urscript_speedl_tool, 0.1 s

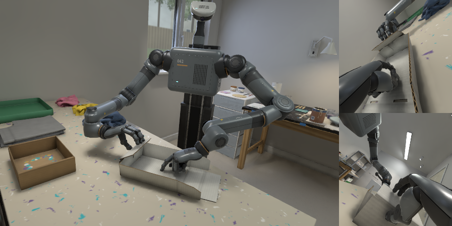R -114 397 767, 75 60 -30, 56 -80 -20, 52, tips 17 11 124, 27 80 125, 6 80 124, -16 80 121. L 66 483 698, -17 98 -2, 98 18 11, 0, tips 35 -77 94, 30 -111 120, 6 -40 65, -13 -38 60. Base. Camera 482, 2 31 95, 100 -7 0

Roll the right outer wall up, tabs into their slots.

speedl(in_tool([-0.004, -0.007, -0.036, -0.25, 0.00, 0.00]), a=5) # right
rq_move(97) # right
set_thumb([-0.001, -0.018, -0.005]) # right
set_index([0.001, 0.012, 0.000]) # right
set_middle([0.000, 0.013, -0.001]) # right
set_ring([-0.001, 0.012, 0.000]) # right
speedl(in_tool([0.000, 0.000, 0.000, 0.00, 0.00, 0.00]), a=5) # left
rq_move(255) # left
set_thumb([0.000, 0.000, 0.000]) # left
set_index([0.000, 0.010, -0.001]) # left
set_middle([0.000, 0.000, 0.000]) # left
set_ring([0.000, 0.000, 0.000]) # left
set_base([0.000, 0.000, 0.00])
